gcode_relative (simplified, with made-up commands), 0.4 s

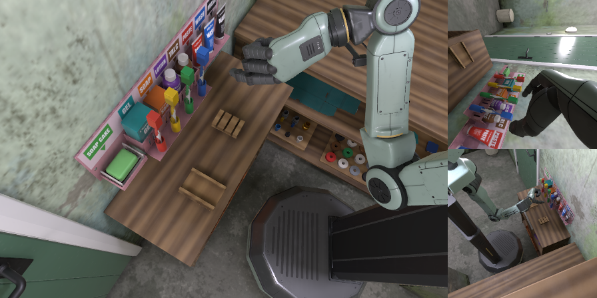R 460 -258 1138, 70 -39 -60, 51 86 3, 46, tips 19 12 149, 20 101 150, 8 52 89, -13 49 80. Camera 504 155 1654, -3 -37 -93, -99 -11 7

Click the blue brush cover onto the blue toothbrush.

G91 G1 X-4.9 Y2.4 Z0.7 A0.0 B0.0 C0.0 S71.2
M100 (thumb) 0.0 -14.2 0.1
M100 (index) 0.0 14.0 -0.1
